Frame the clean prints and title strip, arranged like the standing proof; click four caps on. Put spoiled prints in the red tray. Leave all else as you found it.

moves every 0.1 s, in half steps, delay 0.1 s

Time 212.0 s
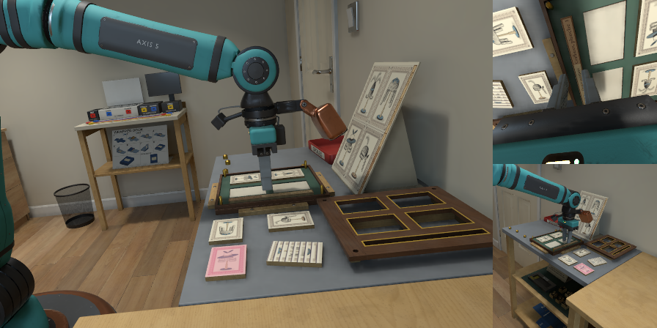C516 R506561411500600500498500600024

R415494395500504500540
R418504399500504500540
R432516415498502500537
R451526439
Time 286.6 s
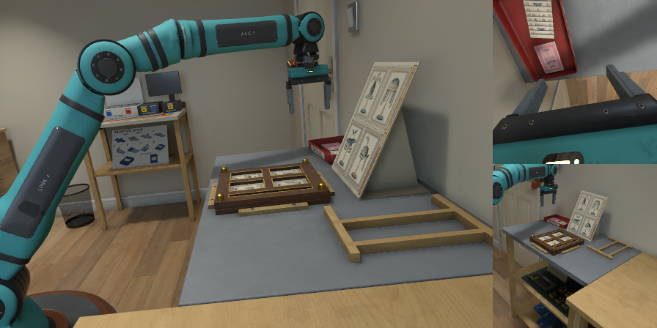C516 R547542508500600500401500487100

hold
hold
hold
hold
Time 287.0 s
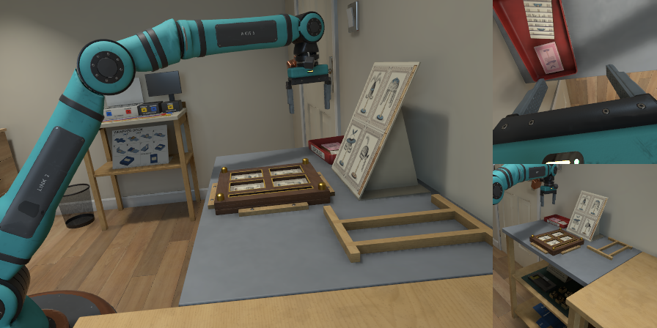C516 R547542508500600500401500487100

hold
hold
hold
hold
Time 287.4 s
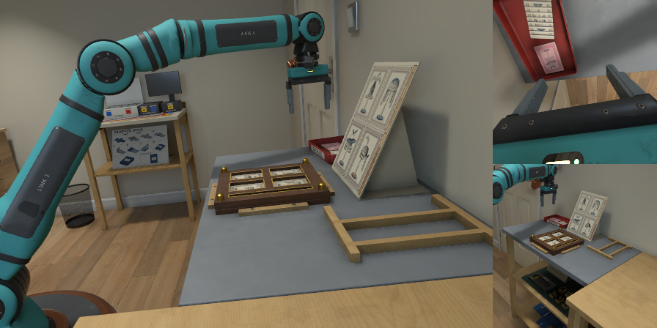C516 R547542508500600500401500487100

done
